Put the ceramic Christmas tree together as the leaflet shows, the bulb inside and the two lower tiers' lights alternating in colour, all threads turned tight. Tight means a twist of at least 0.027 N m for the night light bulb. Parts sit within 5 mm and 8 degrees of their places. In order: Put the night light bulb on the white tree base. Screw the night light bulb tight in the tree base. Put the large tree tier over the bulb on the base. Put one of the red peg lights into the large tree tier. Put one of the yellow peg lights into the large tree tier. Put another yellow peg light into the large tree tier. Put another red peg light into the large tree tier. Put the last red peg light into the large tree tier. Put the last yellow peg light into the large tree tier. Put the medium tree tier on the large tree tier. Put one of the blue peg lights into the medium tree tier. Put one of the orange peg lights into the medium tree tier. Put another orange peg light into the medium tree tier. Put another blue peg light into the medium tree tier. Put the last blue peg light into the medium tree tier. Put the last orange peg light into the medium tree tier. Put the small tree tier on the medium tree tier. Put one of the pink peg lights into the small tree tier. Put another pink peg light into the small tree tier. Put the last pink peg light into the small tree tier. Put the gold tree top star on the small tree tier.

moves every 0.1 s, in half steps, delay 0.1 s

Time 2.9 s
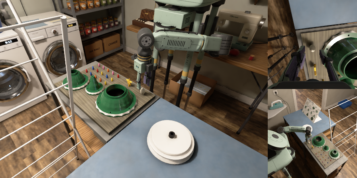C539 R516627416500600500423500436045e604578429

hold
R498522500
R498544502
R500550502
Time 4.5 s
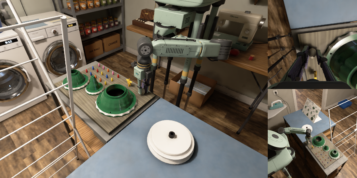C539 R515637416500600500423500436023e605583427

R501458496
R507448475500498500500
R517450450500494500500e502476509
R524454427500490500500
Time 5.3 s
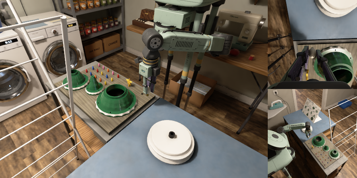C539 R521621398499600501430500429023e604578429

R530478406498486500500e481486492
R525492421498490500500
R518506445
R511510470
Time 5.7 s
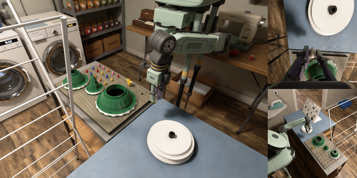C539 R527617379499600501437500423023e601576427

hold
hold
hold
R500500500
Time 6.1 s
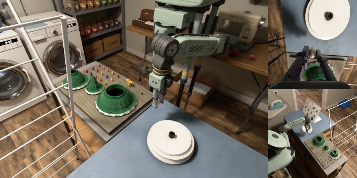C539 R528618375499600500437500422023e600577426

R500490500e500486500
R500474500e498470500
R500460500e500458500
R500460500e500460500
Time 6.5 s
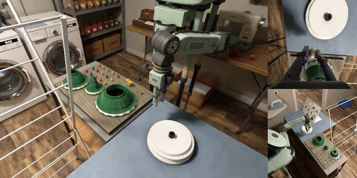C539 R528614375499600500437500422023e600575426

R500470500e500468500
R500486500e500484500
Re500498500
hold
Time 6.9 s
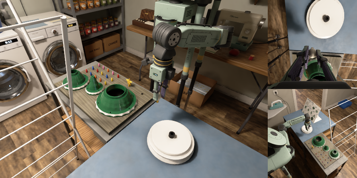C539 R528609375499600500437500422023e600568426

hold
hold
B501501501
B507506507
B516514516
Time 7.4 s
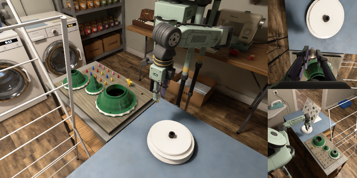C539 R528609375499600500437500422023e600568426

B522519521
B520516518
hold
hold
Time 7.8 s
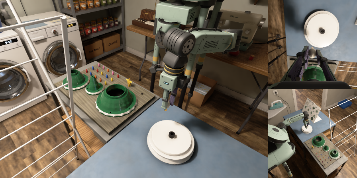C539 R536610362499600501441500419023e606569417

hold
hold
hold
hold
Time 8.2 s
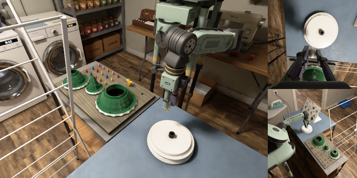C539 R536609362499600500441500419023e606568417

hold
hold
R505494487500490500500
R508488473500480500500
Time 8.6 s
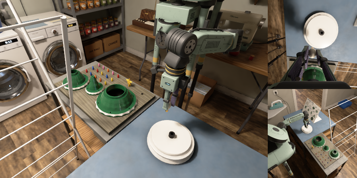C539 R536609362499600500441500419023e606568417

R510494463500470500500
R511506459500466498500
R512514462500462498500
R512518464498462500500
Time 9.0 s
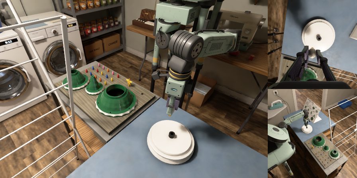C539 R538609354500600501460501408023e603568415

R511522466498462500500e491502494
R509526465498462500500e490502492
R507530469500468500500e491508492
R507532477500478500500
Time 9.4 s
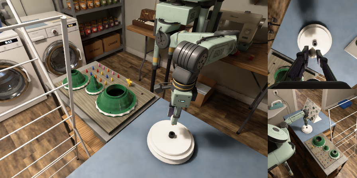C539 R540613347500600500486500401023e600569413

R505524487498488500500
R501508496498496500500
R500500500
hold
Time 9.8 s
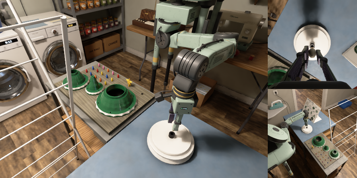C539 R541617345500600500494500400023e600571412

hold
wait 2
R498516502
R498530502
R500534502
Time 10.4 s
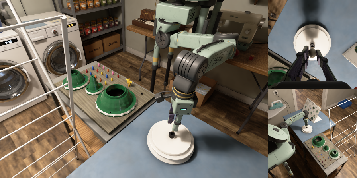C539 R541619345500600500494500400023e600571412

R500526500
R500522500
R500520500
R500512500
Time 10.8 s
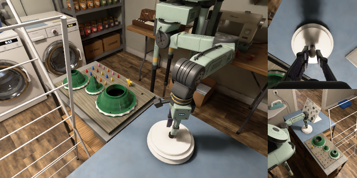C539 R541625345500600500494500400023e601574412

hold
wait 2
R500504500500506500500
R500504500500542500500e500500500
R500504500500582500500
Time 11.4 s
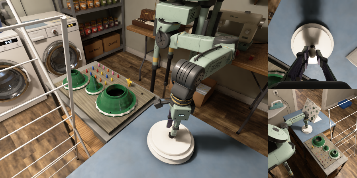C539 R541625345500600500493500400023e601575412

R500504500500606500500e500508498
R500504500500612500500
R500504500500610500500
R500504500500610500500e500510498
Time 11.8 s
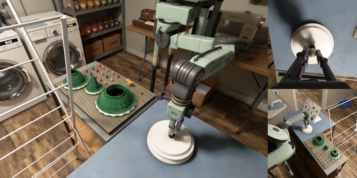C539 R541625345500600500433500425023e601576411

R500504500500610500500
R500504498500610500500
R500504498500608500500e500512498
R498502498500612500500
